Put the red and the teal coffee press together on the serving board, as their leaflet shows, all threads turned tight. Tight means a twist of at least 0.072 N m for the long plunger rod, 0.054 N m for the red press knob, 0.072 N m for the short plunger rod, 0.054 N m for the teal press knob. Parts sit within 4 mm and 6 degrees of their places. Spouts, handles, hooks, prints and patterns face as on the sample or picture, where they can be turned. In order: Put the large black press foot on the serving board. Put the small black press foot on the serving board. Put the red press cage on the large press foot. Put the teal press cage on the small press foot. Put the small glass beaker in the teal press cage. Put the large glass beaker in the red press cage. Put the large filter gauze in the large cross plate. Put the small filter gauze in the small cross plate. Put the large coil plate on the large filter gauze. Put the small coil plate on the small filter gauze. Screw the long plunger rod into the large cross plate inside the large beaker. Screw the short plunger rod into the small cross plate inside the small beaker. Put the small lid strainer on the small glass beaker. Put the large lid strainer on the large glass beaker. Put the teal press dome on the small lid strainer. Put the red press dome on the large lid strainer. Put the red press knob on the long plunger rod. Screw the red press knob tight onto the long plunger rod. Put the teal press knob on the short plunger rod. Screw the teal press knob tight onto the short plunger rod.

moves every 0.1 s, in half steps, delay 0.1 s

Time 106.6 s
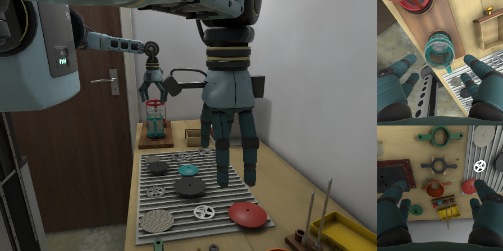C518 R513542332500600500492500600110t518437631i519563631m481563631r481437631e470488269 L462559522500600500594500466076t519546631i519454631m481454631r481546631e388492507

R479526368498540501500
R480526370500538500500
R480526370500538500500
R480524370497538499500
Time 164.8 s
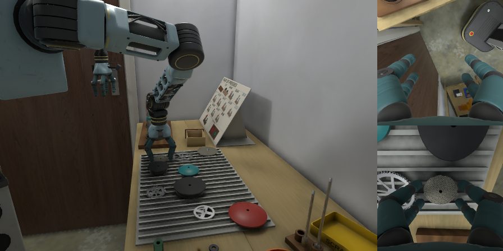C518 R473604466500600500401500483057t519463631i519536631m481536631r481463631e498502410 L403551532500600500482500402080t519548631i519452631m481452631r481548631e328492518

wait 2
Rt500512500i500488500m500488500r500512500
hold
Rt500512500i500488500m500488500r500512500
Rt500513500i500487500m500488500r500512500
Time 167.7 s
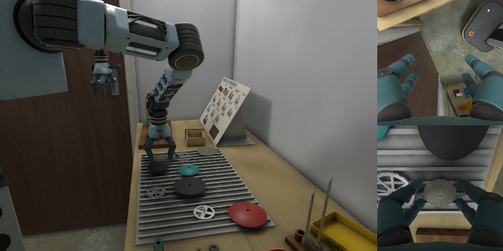C518 R473604466500600500401500483056t519464631i519536631m481536631r481464631e498502410 L403551532500600500482500402080t519548631i519452631m481452631r481548631e328492518

R501444497
R498448496
R498464496
hold
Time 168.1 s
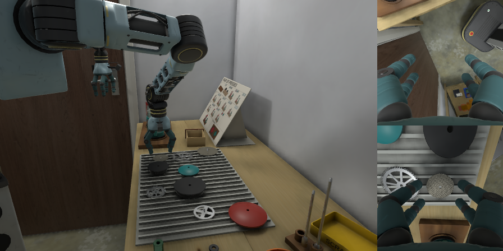C518 R473595466500600500401500483056t519464631i519536631m481536631r481464631e500497408 L403551532500600500482500402080t519548631i519452631m481452631r481548631e328492518

hold
hold
hold
R499508503
R499516507
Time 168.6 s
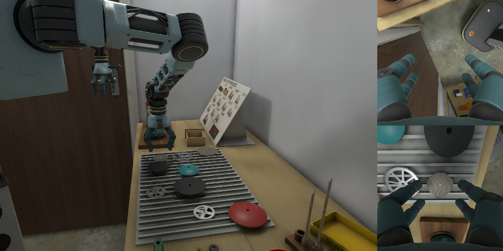C518 R473594466500600500401500483056t519464631i519536631m481536631r481464631e500496408 L403551532500600500482500402080t519548631i519452631m481452631r481548631e328492518

R500524509
R499526507
R499528503
R500528500
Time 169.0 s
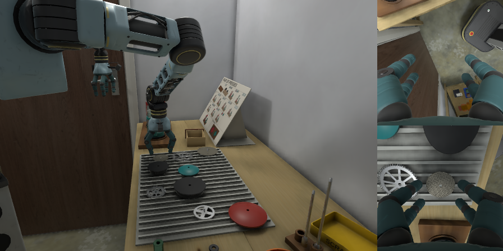C518 R473598468500600500401500483056t519464631i519536631m481536631r481464631e499499410 L403551532500600500482500402080t519548631i519452631m481452631r481548631e328492518

R501530497
R501528497
R498520496
hold
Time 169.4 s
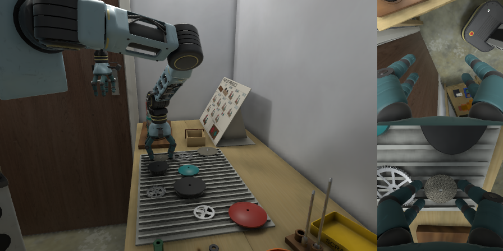C518 R473603468500600500401500483056t519464631i519536631m481536631r481464631e497502411 L403551532500600500482500402080t519548631i519452631m481452631r481548631e328492518

hold
hold
Rt500506500i500494500m500494500r500506500
Rt500512500i500488500m500488500r500512500
Rt500512500i500488500m500488500r500512500
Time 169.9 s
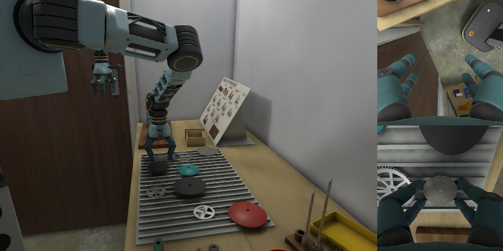C518 R473604468500600500401500483051t519467631i519534631m481533631r481467631e497503411 L403551532500600500482500402080t519548631i519452631m481452631r481548631e328492518

Rt500512500i500488500m500488500r500512500
Rt500511500i500488500m500488500r500512500
R501500497t500502499i500496499m500497499r500503499
Rt500500499i500495498m500497498r500503498
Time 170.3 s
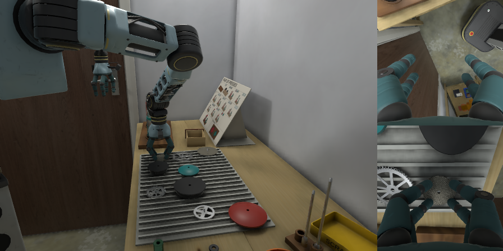C518 R473604468500600500401500483023t519482631i519521632m481519631r481481631e497503411 L403551532500600500482500402080t519548631i519452631m481452631r481548631e328492518

Rt500501499i500494498m500496498r500504498
Rt500506499i500493499m500494499r500506499
Ri500494499m500494499r500506499
Rt500502501i500500501m500500502r500501502
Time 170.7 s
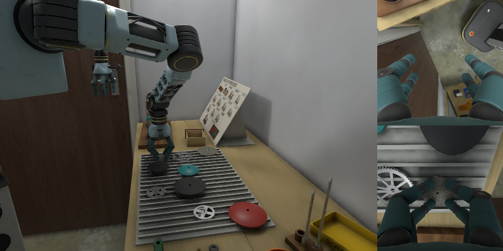C518 R473604468500600500401500483014t519484630i519514630m481515629r481485629e497503411 L403551532500600500482500402080t519548631i519452631m481452631r481548631e328492518

Rt500500501i500499501m500500501r500500501
Rt500503500i500494499m500495499r500505499
Rt500501500i500499500m500499500r500501500
Rt500499501i500503501m500501501r500498501
Rt500492501i500510502m500509502r500490502
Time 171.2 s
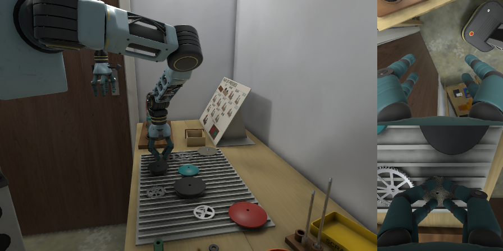C518 R473604468500600500401500483008t519487630i519511630m481512630r481488630e497503411 L403551532500600500482500402080t519548631i519452631m481452631r481548631e328492518

Rt500479500i500521501m500520501r500480501
Rt500473499i500521500m500521500r500479500
Rt500477498i500517499m500517499r500483499
Rt500494500i500508500m500508500r500488500
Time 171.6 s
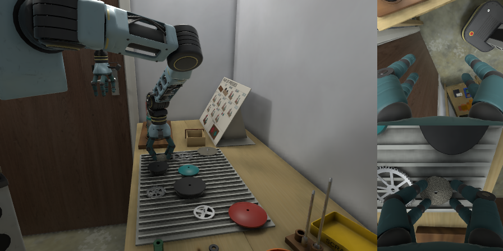C518 R473604468500600500401500483045t519467631i519528631m481528631r481472631e497503411 L403551532500600500482500402080t519548631i519452631m481452631r481548631e328492518

Rt500503501m500503500r500495500
Ri500501500r500499500
Rt500503500r500501500
hold
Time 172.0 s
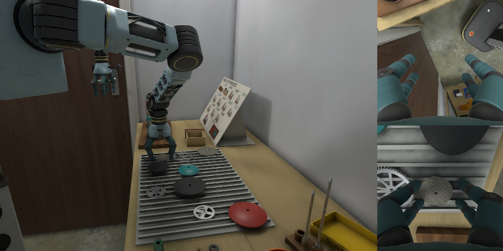C518 R473604468500600500401500483058t519462631i519536631m481536631r481462631e497503411 L403551532500600500482500402080t519548631i519452631m481452631r481548631e328492518

Rr500501500
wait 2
R504498498
R505500502
R505502502
R502504499
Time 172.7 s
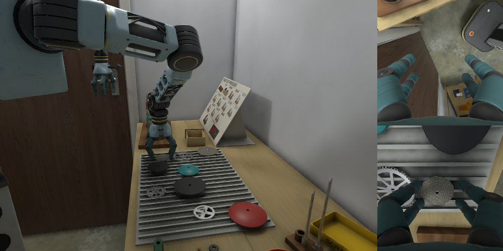C518 R474604468500600500401500484057t519463631i519536631m481536631r481463631e497503411 L403551532500600500482500402080t519548631i519452631m481452631r481548631e328492518

hold
hold
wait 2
Rt500512500i500488500m500488500r500512500
hold
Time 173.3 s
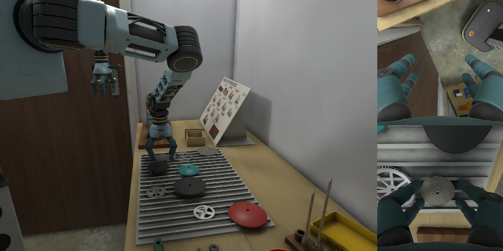C518 R474604468500600500401500483056t519464631i519536631m481536631r481463631e497503411 L403551532500600500482500402080t519548631i519452631m481452631r481548631e328492518

Rt500512500i500488500m500488500r500512500
Rt500512500i500488500m500488500r500512500
Rt500506500i500494500m500494500r500507500
Rt500503499i500495498m500493498r500505498
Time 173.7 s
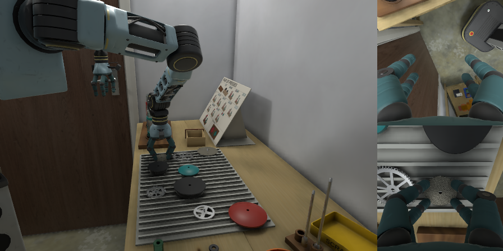C518 R474604468500600500401500483032t519477632i519525632m481527632r481474632e497503411 L403551532500600500482500402080t519548631i519452631m481452631r481548631e328492518

Rt499505497i500490496m500488496r500510496
Rt499507497i500487496m500485495r500513496
Rr500514496
hold
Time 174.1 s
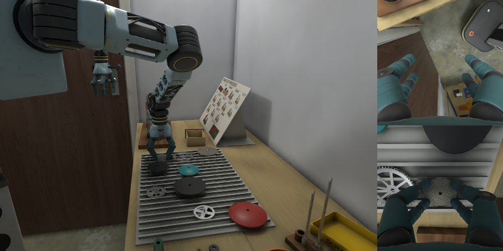C518 R474604468500600500401500483030t519477631i519524631m481527631r481474631e497503411 L403551532500600500482500402080t519548631i519452631m481452631r481548631e328492518

hold
R501472497
R504444491499502498500
R518430465500506500500
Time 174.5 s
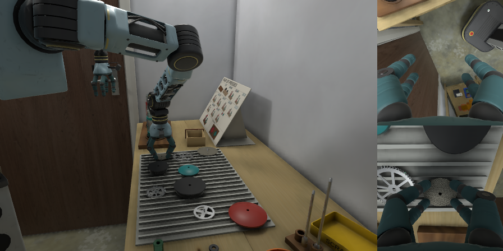C518 R474602468500600500401500483029t519478630i519523631m481527631r481473631e497503411 L403551532500600500482500402080t519548631i519452631m481452631r481548631e328492518

R535438434500512500500
R548458408500516500500
R556476393500520500500
R559488386498522501500e530492382
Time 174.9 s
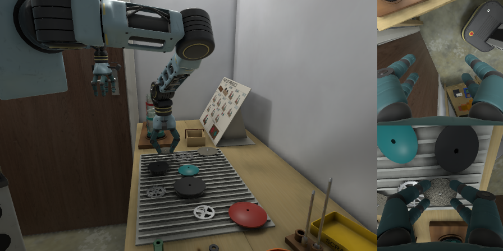C518 R480592457501600501400501490029t519478630i519523631m481527631r481473631e503495400 L403551532500600500482500402080t519548631i519452631m481452631r481548631e328492518

R561492385498522501500e520500373
R561494385498524501500e510504370
R560494384500524500500e497508368
R558494385500526500500
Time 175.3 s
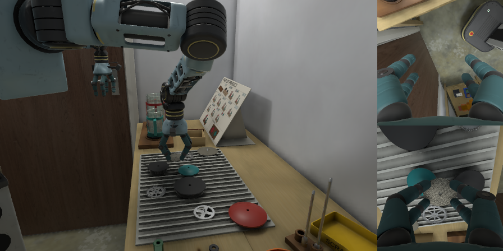C518 R491591438500600501400500504029t519478630i519523631m481527631r481473631e508494378 L403551532500600500482500402080t519548631i519452631m481452631r481548631e328492518

R558494385499524498500
R559494386497524499500
R559494386497524499500
R559494386498524501500
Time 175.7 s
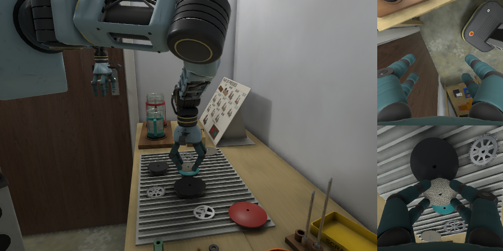C518 R501590418500600501402500519029t519478630i519523631m481527631r481473631e504494355 L403551532500600500482500402080t519548631i519452631m481452631r481548631e328492518

R558494387500522500500
R556504393500518500500
R550518403499516498500
R535538434
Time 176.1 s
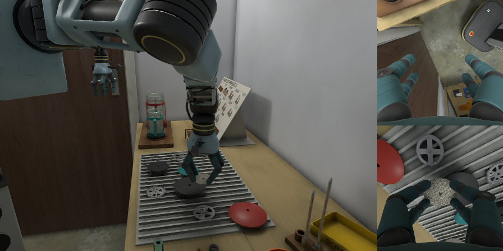C518 R512590399500600501405499531029t519478630i519523631m481527631r481473631e495493337 L403551532500600500482500402080t519548631i519452631m481452631r481548631e328492518

R518548465497506499500
R505540488
hold
hold
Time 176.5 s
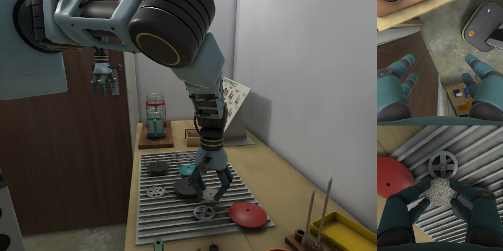C518 R515597392500600500406500535029t519478630i519523631m481527631r481473631e495494336 L403551532500600500482500402080t519548631i519452631m481452631r481548631e328492518

hold
hold
hold
hold
hold
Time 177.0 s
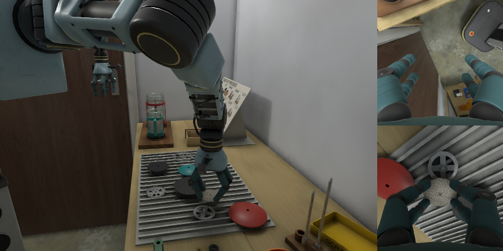C518 R515597392500600500406500535029t519478630i519523631m481527631r481473631e495494336 L403551532500600500482500402080t519548631i519452631m481452631r481548631e328492518

R498498501
R496498502
hold
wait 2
R491500484501500502500
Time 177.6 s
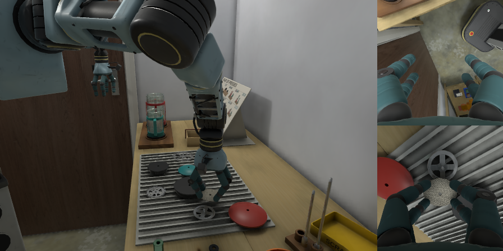C518 R515597393500600500406500535029t519478630i519523631m481527631r481473631e495494337 L403551532500600500482500402080t519548631i519452631m481452631r481548631e328492518

R486500469500500504500
R482500462499500507500
R482500462499500507500
R485500467499500507500
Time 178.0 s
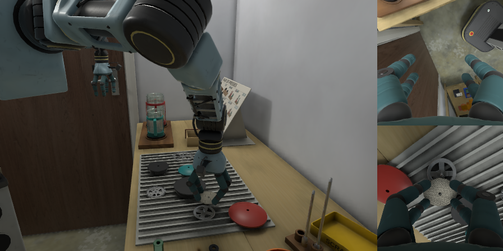C518 R513597389498600500406498535029t519478630i519523631m481527631r481473631e493493334 L403551532500600500482500402080t519548631i519452631m481452631r481548631e328492518

R485500472498500505500
R488500477498500505500
R491500482
R493498488499500503500
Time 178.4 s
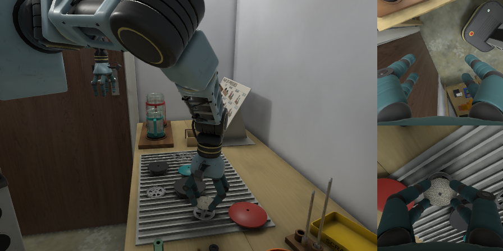C518 R511597384494600499406495535029t519478630i519523631m481527631r481473631e490493331 L403551532500600500482500402080t519548631i519452631m481452631r481548631e328492518

R495500491
R495506496
R496514497
R499520498
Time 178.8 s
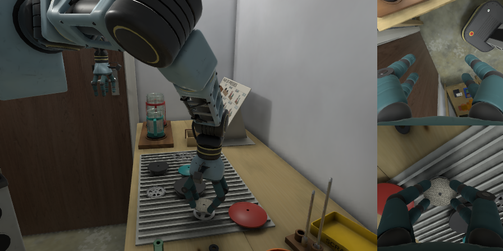C518 R510598382493600499406494535029t519478630i519523631m481527631r481473631e490493330 L403551532500600500482500402080t519548631i519452631m481452631r481548631e328492518

R499520498
hold
R498506501
hold
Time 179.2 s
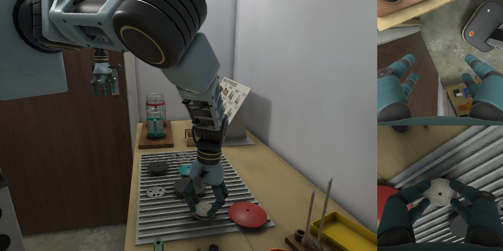C518 R510601382493600499406494535029t519478630i519523631m481527631r481473631e491493332 L403551532500600500482500402080t519548631i519452631m481452631r481548631e328492518

hold
hold
R500486500
R501468506
R507462521
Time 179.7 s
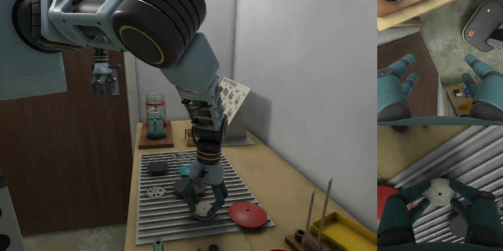C518 R510600382493600499406494535029t519478630i519523631m481526631r481473631e491493332 L403551532500600500482500402080t519548631i519452631m481452631r481548631e328493518

R510470536
R515484544
R516492546
R512496535
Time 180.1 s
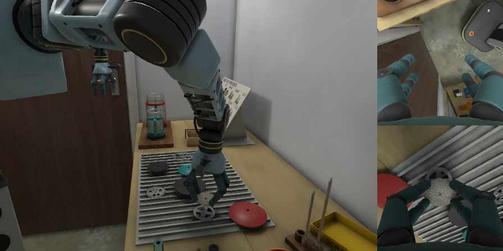C518 R512595387493600499406494534029t519478630i519523631m481526631r481473631e492493333 L403551532500600500482500402080t519548631i519452631m481452631r481548631e328492518

hold
hold
hold
hold
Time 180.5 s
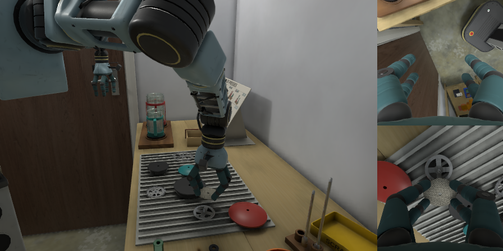C518 R513595392493600499406494535029t519478630i519523631m481526631r481473631e494494336 L403551532500600500482500402080t519548631i519452631m481452631r481548631e328492518

hold
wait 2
R499500498
R498500496
hold
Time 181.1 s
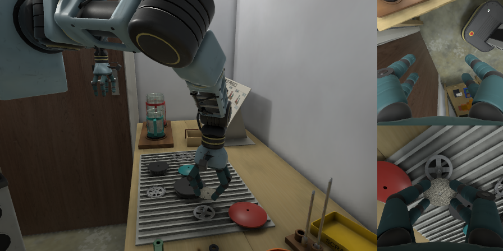C518 R513595392493600499406494535029t519478630i519523631m481526631r481473631e494494336 L403551532500600500482500402080t519548631i519452631m481452631r481548631e328492518

hold
hold
R491500484
R486502469
R484504461
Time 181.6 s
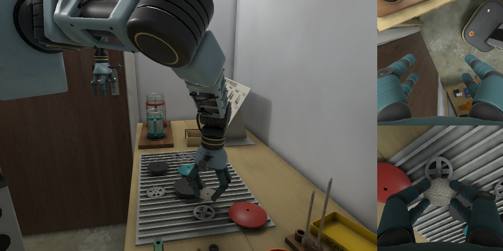C518 R513595390493600499406494535029t519478630i519523631m481526631r481473631e494493335 L403551532500600500482500402080t519548631i519452631m481452631r481548631e328492518

R484506461
R486506469
R489506476
R493506483
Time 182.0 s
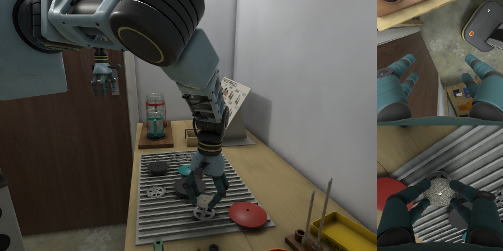C518 R510596384493600499406494535029t519478630i519523631m481526631r481473631e491493331 L403551532500600500482500402080t519548631i519452631m481452631r481548631e328492518

R495506487
R496510493
R498516496
R497520499
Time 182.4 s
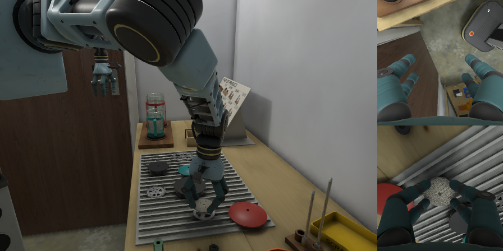C518 R510598382493600499406494535029t519478630i519523631m481526631r481473631e490492330 L403551532500600500482500402080t519548631i519452631m481452631r481548631e328492518

R499520498
R497514499
hold
hold
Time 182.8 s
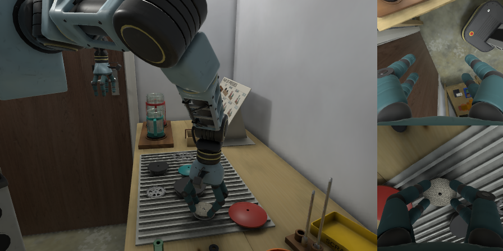C518 R510601382493600499406494535029t519478630i519523631m481526631r481473631e491493332 L403551532500600500482500402080t519548631i519452631m481452631r481548631e328492518

hold
hold
R498486501
R500468504
R506462520
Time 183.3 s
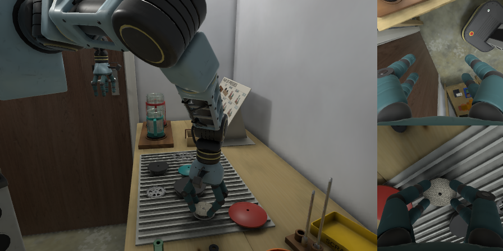C518 R510600382493600499406494535029t519478630i519523631m481526631r481473631e491493332 L403551532500600500482500402080t519548631i519452631m481452631r481548631e328492518

R512470535
R516484546
R517492548
R512498535
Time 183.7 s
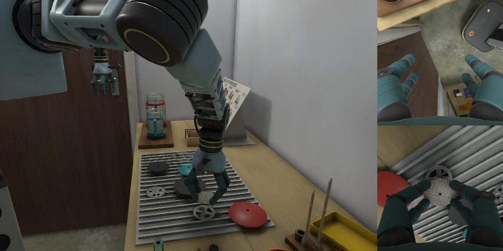C518 R512595388493600499406494535029t519478630i519523631m481526631r481473631e492493333 L403551532500600500482500402080t519548631i519452631m481452631r481548631e328492518

hold
hold
hold
hold
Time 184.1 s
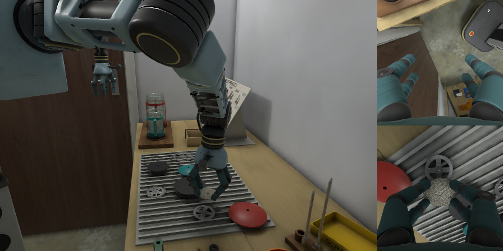C518 R513595391493600499406494535029t519478630i519523631m481526631r481473631e494493336 L403551532500600500482500402080t519548631i519452631m481452631r481548631e328492518

hold
R493502483
R487504468
R484504461
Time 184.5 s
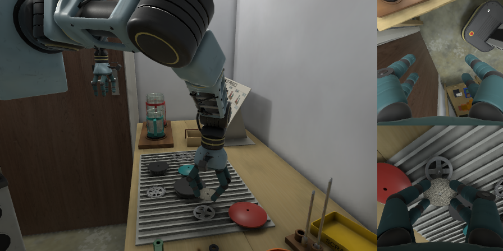C518 R513595390493600499406494535029t519478630i519523631m481526631r481473631e494493335 L403551532500600500482500402080t519548631i519452631m481452631r481548631e328492518

R483504464501500502500
R486506469
R489506476
R493506483
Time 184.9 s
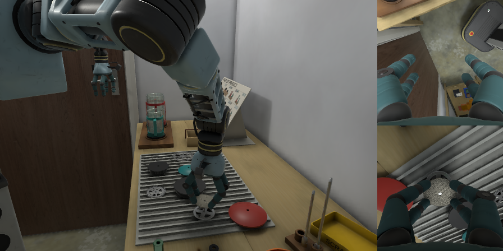C518 R510596384492600499406493535029t519478630i519523631m481526631r481473631e491492331 L403551532500600500482500402080t519548631i519452631m481452631r481548631e328492518

R494506489
R496510493
R497516495
R499520498
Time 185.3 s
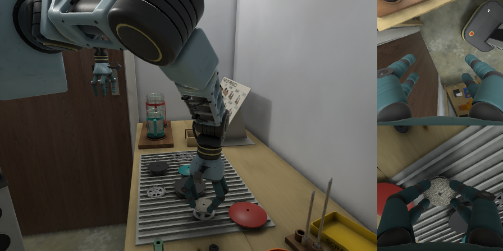C518 R510598382492600499406493535029t519478630i519523631m481526631r481473631e490492330 L403551532500600500482500402080t519548631i519452631m481452631r481548631e328492518

R497520499
R498514501
hold
hold
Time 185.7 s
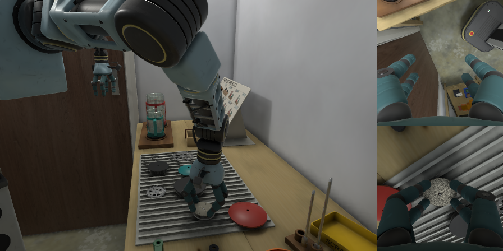C518 R510601382492600499406493535029t519478630i519523631m481526631r481473631e492493332 L403551532500600500482500402080t519548631i519452631m481452631r481548631e328492518

hold
hold
R498486501
R500468504
R506462520
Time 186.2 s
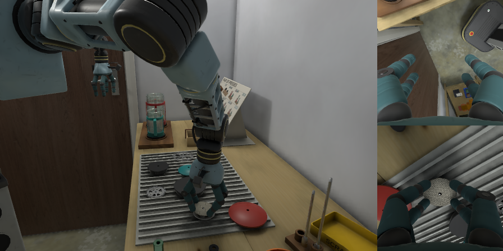C518 R510600383492600499406493535029t519478630i519523631m481526631r481473631e492493332 L403551532500600500482500402080t519548631i519452631m481452631r481548631e328493518

R510470536
R516484546
R517492548
R512498535
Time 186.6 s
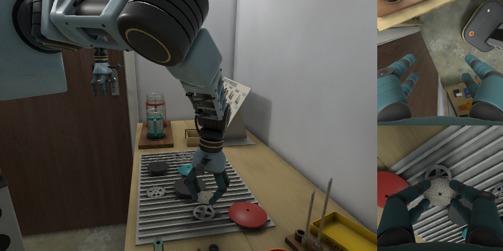C518 R512595388492600499406493535029t519478630i519523631m481526631r481473631e492493333 L403551532500600500482500402080t519548631i519452631m481452631r481548631e328492518

hold
hold
hold
hold
